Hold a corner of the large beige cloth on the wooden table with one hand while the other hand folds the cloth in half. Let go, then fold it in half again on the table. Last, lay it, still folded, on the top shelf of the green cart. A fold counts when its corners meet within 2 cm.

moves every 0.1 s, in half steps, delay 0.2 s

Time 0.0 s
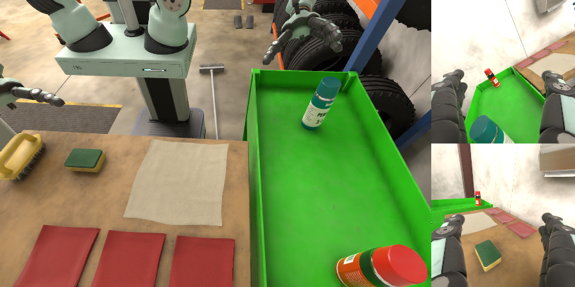C554 R372591337574507433433499426152t500408677i515590678m485590678e302500399 L551579389477507403412541524152t500592677i515409678m485409678e531493455

hold
R503502499t500504500i500497500m500497500 L499502493502500501500t500496500i500504500m500504500
R507504499501500503500t500505500i500495500m500495500 L494506482506500502500t500493500i500508500m500508500
R510504498503500503500t500504500 L489514465510498507500t500490500i500510500m500510500
R510504498503498503500t500504500i500496500m500496500 L486520451515496511500t500490500i500510500m500510500
R515506496503498503500t500504500i500496500m500496500 L482522440519496511500t500491500i500510500m500510500
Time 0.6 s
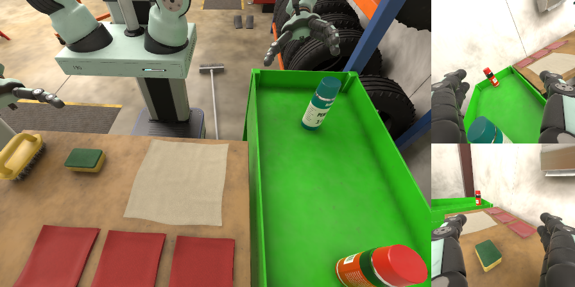C554 R373591337574508433433499426152t500412677i515587679m485587679e303500399 L551579388477509403412540525151t500588677i515414678m485414678e530493454

R524510495504498506500i500496500m500496500 L479524432521496511500t500493500i500510500m500510500
R528510495506498507500t500503500i500496500m500496500 L474526428523496512500t500494500i500510500m500510500
R531512494506498507500t500503500i500496500m500496500 L471528426525496513500t500494500i500510500m500510500
R529512493507498509500i500496499m500496499 L466524427523494512500t500493500i500511500m500511500
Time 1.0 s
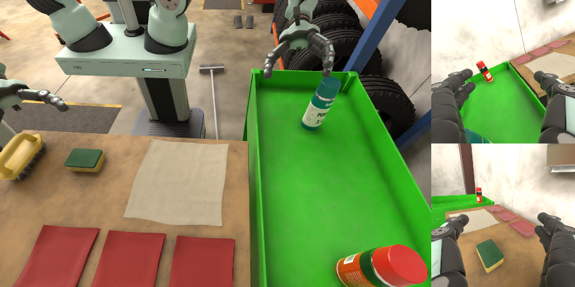C554 R377593336574512434434498425141t500417677i515581679m485581679e306499398 L547585373478520405408528527123t500575677i515429678m485429678e528490448

R531512494507498509500t500503499i500497499m500497499 L462524427523492512500t500493500i500511500m500511500
R534512497507498509500t500503500i500496500m500496500 L458524430524492510500t500492500i500511500m500511500
R536514498507498509500t500503500i500495500m500495500 L456522431522494509500t500492500i500511500m500511500
R535512500507496509500t500503500i500495500m500495500 L450522433522492509500t500492500i500511500m500511500
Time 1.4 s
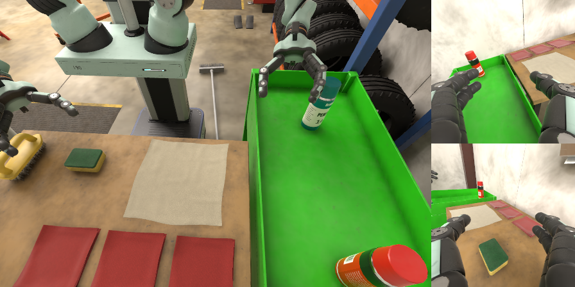C554 R383596335575520436435498424131t500421677i515575678m485575678e312497396 L540591358479533408405514527101t500566677i515443678m485443678e524488441

R535512500507496509500t500504500i500495500m500495500 L447522436521492511500t500491500i500511500m500511500
R534512502507498509500t500504500i500495500m500495500 L444520439520492509500t500491500i500511500m500511500
R536512502507498509500t500503500i500495500m500495500 L441520440520490509500t500491500i500512500m500512500
R535512504508498508500t500503500i500495500m500495500 L437520443522490509500t500491500i500512500m500512500
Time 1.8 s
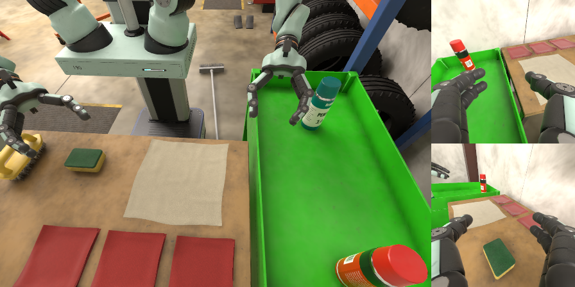C554 R391599335575527439437497422121t500426677i515569678m485569678e319495395 L530596343480545413403502524077t500556677i515456678m485456678e519486435

R534512506508498508500t500504500i500495500m500495500 L436520446522490509500t500490500i500512500m500512500
R534514508507496509500t500504500i500495500m500495500 L433518449520490509500t500489500i500506500m500506500
R535512511507496509500t500504500i500495500m500495500 L428516454520490509500t500489500i500506500m500506500
R533512510507498509500t500504500i500495500m500495500 L426516460520488509500t500489500
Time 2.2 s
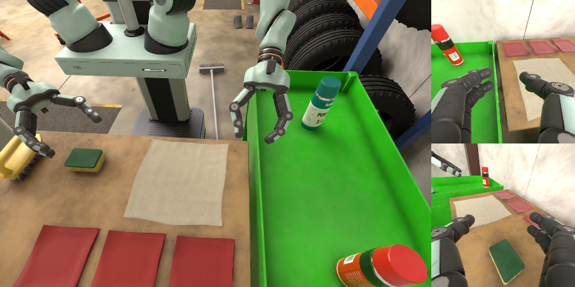C554 R399602336574535442439498421111t500430677i515563678m485563678e326493395 L517601331482556419402492516051t500544677i515470678m485470678e515484429

R534510512505498509500t500504500i500495500m500495500 L424516463520488509500
R533510514505496509500t500505500i500495500m500495500 L424516470520488509500t500494500
R530510515507496509500t500505500i500495500m500495500 L424516478521488507500t500497499i500501499m500501499
R527510514508498508500t500505500i500495500m500495500 L429514487521488507500t500496500i500500499m500500499
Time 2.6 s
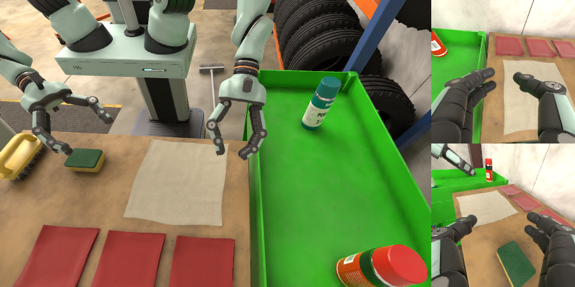C554 R406604339573542445441497419100t500435677i515557678m485557678e333492395 L501605323484566427402483506035t500531677i515474678m485474678e511484422

R525508513506498507500t500504500i500495500m500495500 L437510490517488505500t500497500e464494472
R523508512504498506500t500504500i500495500m500495500 L444510489515488504500
R522506514504498506500t500504500i500495500m500495500 L446510490517488505500i500500501m500500501
R520506513506498507500t500504500i500495500m500495500 L448508489517488505500
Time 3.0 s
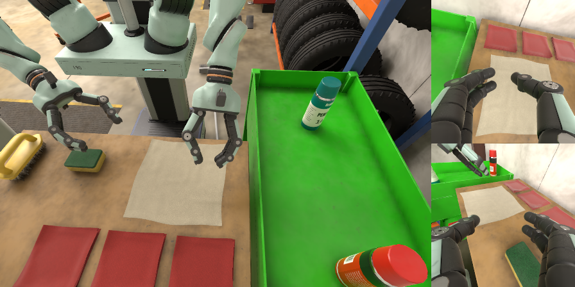C554 R411607341571548449443498418088t500441677i515552678m485552678e338490396 L487608320486575435403478495030t500527677i515475677m485475677e503483415

R520506515506498507500t500504500i500495500m500495500 L451508488515488504500
R520506515504498506500t500505500i500495500m500495500 L454508487515488504500
R522508516504496506500t500505500i500495500m500495500 L454506485515488504500
R522508516506496507500t500505500i500495500m500495500 L452506484516488503500
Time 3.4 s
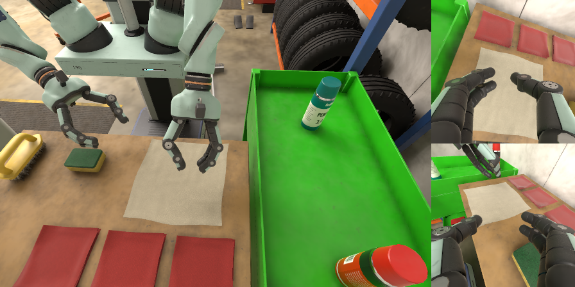C554 R416608345570553452444498417077t500446677i515546678m485546678e343488397 L476611318488581443404475484029t500527677i515475678m485475678e493481408

R524508519506498507500t500505500i500495500m500495500 L450506481516486503500
R525508524507498509500t500505500i500495500m500495500 L444504474518484503500
R528508527507496509500t500505500i500495500m500495500e523490512 L444502469520482504500
R528508527507496509500t500505500i500495500m500495500e521492511 L444502467521482502500
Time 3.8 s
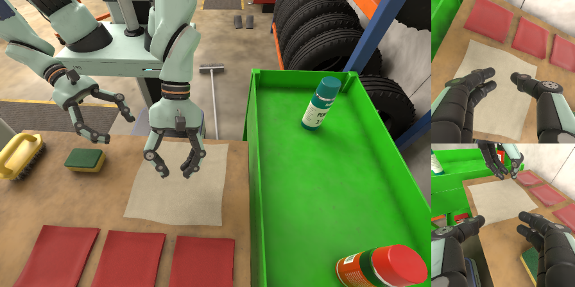C554 R420610348568557455446498416067t500451677i515541678m485541678e348487399 L467612315490587451407475474029t500527677i515475678m485475678e480481402

R523508527507496509500t500505500i500495500m500495500 L444502467521482502500
R521508527507496509500t500505500i500495500m500495500 L444500467521482502500
R521506527507498509500t500505500i500495500m500495500 L446498468519480502500
R520506524506498507500t500505500i500495500m500495500 L445500470520482500500
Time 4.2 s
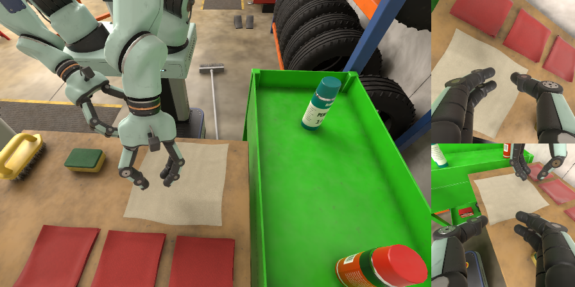C554 R425612354565564460448499414055t500457677i515535678m485535678e353485401 L455613308493593464412477458029t500527677i515475678m485475678e471484394

R514504519504498506500t500506500i500495500m500495500 L449500472517484501500
R509504515505498504500t500506500i500495500m500495500 L457500473515484500500
R508504512503498503500t500506500i500495500m500495500 L467500481513488501500
R507502509503498503500t500506500i500495500m500495500 L475500487508492501500
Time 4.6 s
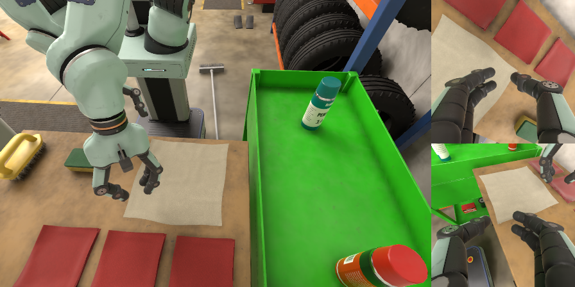C554 R429614359562569463450499414041t500465677i515528678m485528678e358483404 L443613301497597478420484443029t500527677i515475678m485475678e467491386

Rt500506500i500495500m500495500
Rt500506500i500495500m500495500 L496498498500498500500
R499500502t500506500i500495500m500495500
Rt500506500i500495500m500495500
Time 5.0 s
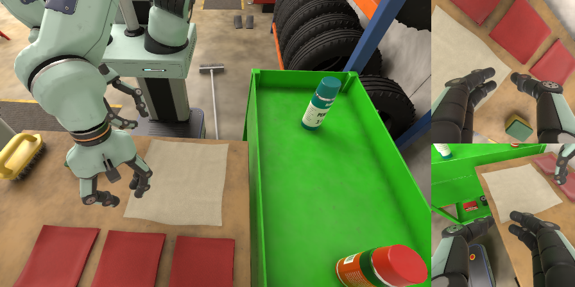C554 R430614361561571465451500413029t500471677i515523678m485523678e359483405 L439613299498598483423487438029t500527677i515475678m485475678e467496381

Rt500506500i500495500m500495500
Rt500506500i500495500m500495500
R500500500t500506500i500495500m500495500 L500500500
Rt500506500i500495500m500495500
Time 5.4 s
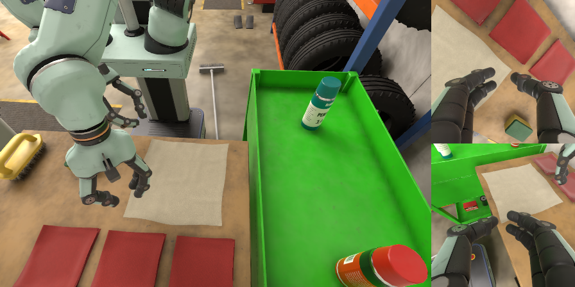C554 R430614361561571465451500413014t500480677i515516678m485516678e359483405 L439613299498598482423487437029t500527677i515475678m485475678e467496381

R505504498t500506500i500495500m500495500 L500506500503500499500
R511512494t500506500i500495500m500495500 L498516499506500501500
R522526490t500506500i500496500m500496500 L495534496513498499500
R535538485t500508497i500494498m500494498 L496552494519498497500e515564454
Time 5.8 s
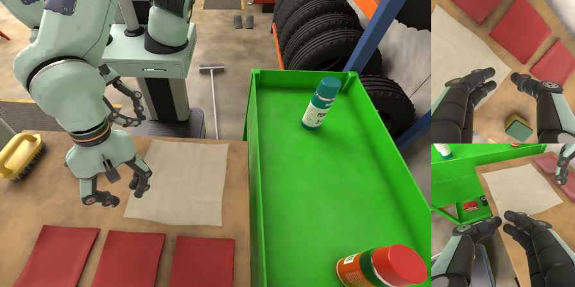C554 R431615361561571465451500413000t500487677i515510678m485510678e359483405 L439613299498599484423488437029t500527677i515475678m485475678e467497381

R541544481t500517491i500487494m500487494 L493560495519498497500e512572451
R541546481t500520489i500483492m500483492 L495556496516498498500e507566459
R532542486t500517491i500486494m500486494 L496542498511498500500e504548471
R521534492t500511495i500491496m500491496 L498530499e505530483
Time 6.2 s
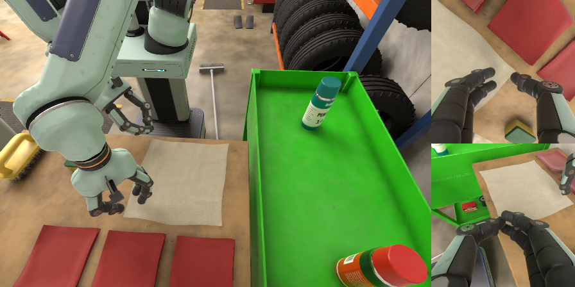C554 R437622358561571466451500413000t500494675i515505677m485505677e368489400 L438623298500600495424496436029t500527677i515475678m485475678e470508372

R511524496t500504498i500497499m500497499 L500522500503500499500e508520491
R503518499t500498501i500502501m500502501 L499518502e510520491
R500514500 L498514499e511514496
R499512502t500505497i500496498m500497498 L500510500e510510498
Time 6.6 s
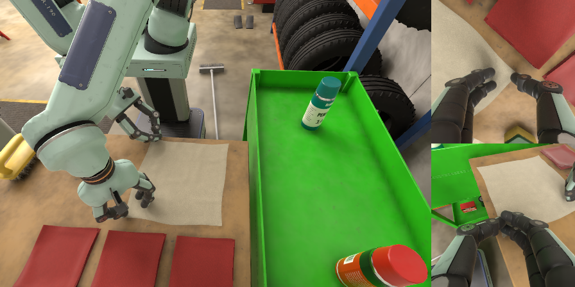C554 R442629356561571466451500413000t500494675i515504677m485504677e375496396 L437630298500600500424500435029t500527677i515475678m485475678e471516368

Rt500516491i500488494m500489495 L500506500t500501500e509506499
Rt500524486i500480490m500482491
Rt500524486i500481490m500481491 L500506500500500500500i500499500
Lm500499500
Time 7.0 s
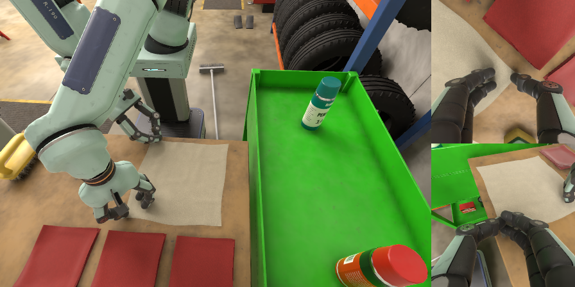C554 R442630355562570465450500413000t500495674i515504677m485504676e376497395 L437632298500600500424500435029t500526677i515475678m485475678e473519367

Rt500522487 Li500501500m500501500
Lt500497500i500504500m500505500
Lt500495500i500505500
Li500505500m500505500
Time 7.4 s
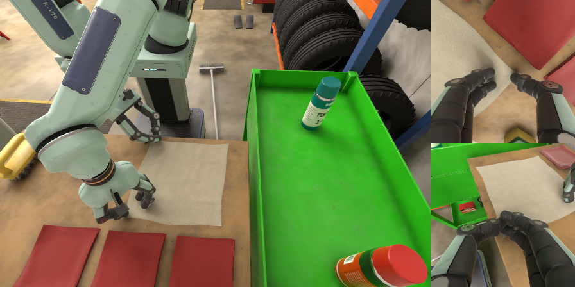C554 R442630355562570465450500413000t500496674i515503676m485503676e376497395 L437632298500600500424500435029t500526676i515475678m485475678e473519367

Lt500496500i500505500m500505500
Lt500496500i500505500m500505500
Lt500496500i500505500m500505500
Lt500496500i500505500m500506500
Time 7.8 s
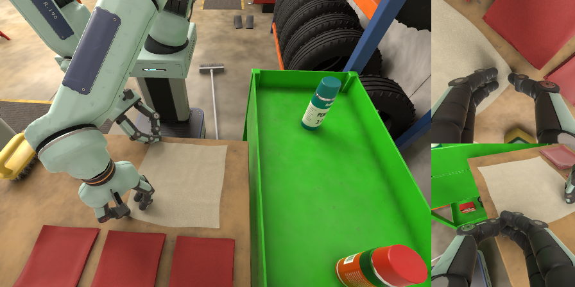C554 R442630355562570465450500413000t500496674i515503676m485503676e376497395 L437632298500600500424500435017t500520676i515481678m485480678e473519367

Lt500496501i500505500
Lt500496501i500505500m500506500
Lt500496500i500505500m500506500
Lt500495500i500505500m500506500
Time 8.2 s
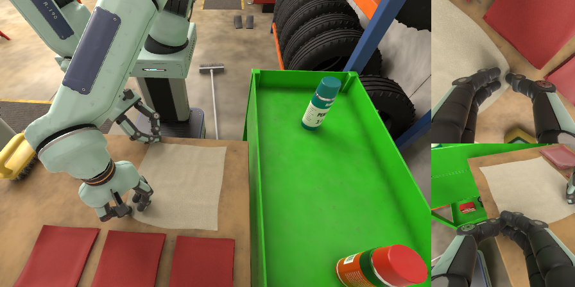C554 R442630355562570465450500413000t500496674i515503676m485503676e376497395 L437632298500600500424500435007t500515677i515487678m485485678e473519367

Lt500495500i500505500m500506500
Lt500496500i500505500m500506500
Lt500496500i500505500m500506500
Lt500498500i500501500m500502499
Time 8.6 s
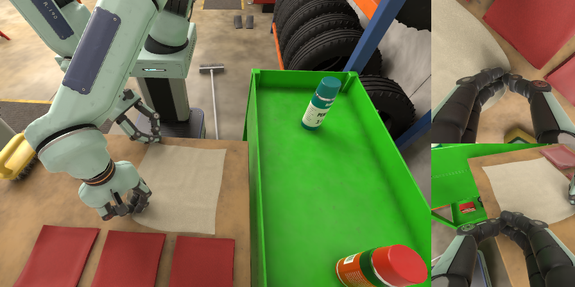C554 R442630355562570465450500413000t500496674i515503676m485503676e376497395 L437632298500600500424500435000t500509676i515493678m485491679e473519367

Lt500488495i500509496m500510495
Lt500478488i500517491m500519491
Lt500473483i500522488m500525487
Lt500475484m500524488
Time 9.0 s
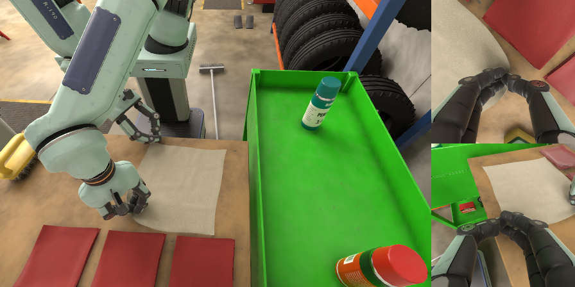C554 R442630355562570465450500413000t500496674i515503676m485503676e376497395 L437632298500600500424500435000t500506676i515496678m485492678e473519367

Lt500475485
Lm500515492
Lt500478487
hold
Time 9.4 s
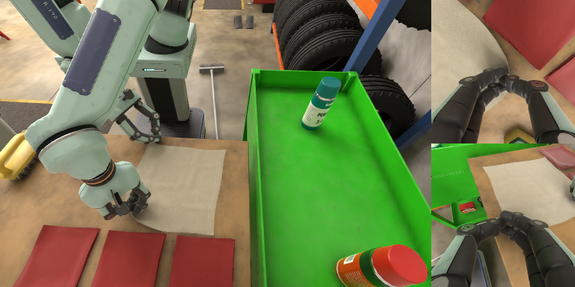C554 R442630355562570465450500413000t500496674i515503676m485503676e376497395 L437632298500600500424500435000t500503674i515497677m485502675e473519367

Rt500517491i500486493m500486494 L501496503500496500500
Rt500511494i500491496m500491497 L502486505499492502500
Rt500505497i500496498m500496499 L502468510498486504500e524480515
Rt500500499i500501500m500501501 L504452517497478503500e539474521
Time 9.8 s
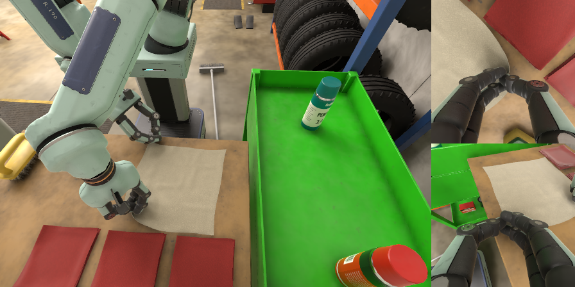C554 R442630355562570465450500413000t500496674i515503676m485503676e376497395 L437631299500600500425500434000t500503674i515497677m485502675e473518367

Rt500497501i500503501m500503502 L506444522497472503500e543468527
L503444528497468503500e541466531
Rm500503502 L504448530497468503500e539466532
Rt500499500 L504454532497468503500m500514492e529462534
